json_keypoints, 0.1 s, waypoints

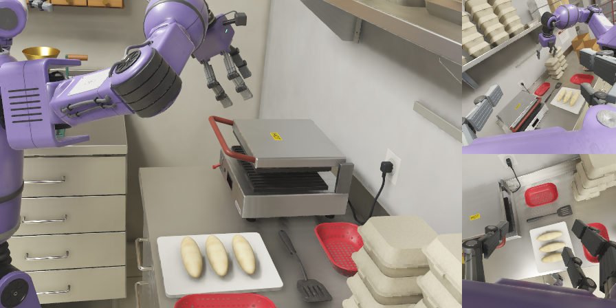R 334 -479 497, 41 -41 -81, -89 -36 -27, 102. L 334 89 637, 1 -100 -7, -97 0 -25, 128. Camera -759 -1120 880, 79 47 -40, 54 -84 8
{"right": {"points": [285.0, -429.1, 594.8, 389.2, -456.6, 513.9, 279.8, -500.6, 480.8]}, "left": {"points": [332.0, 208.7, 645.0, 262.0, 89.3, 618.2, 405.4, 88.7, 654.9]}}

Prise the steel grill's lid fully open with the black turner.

{"right": {"points": [321.7, -441.6, 535.2, 417.8, -478.4, 454.0, 321.1, -502.1, 418.9]}, "left": {"points": [331.9, 208.8, 644.9, 261.7, 89.4, 618.2, 405.1, 88.7, 654.9]}}
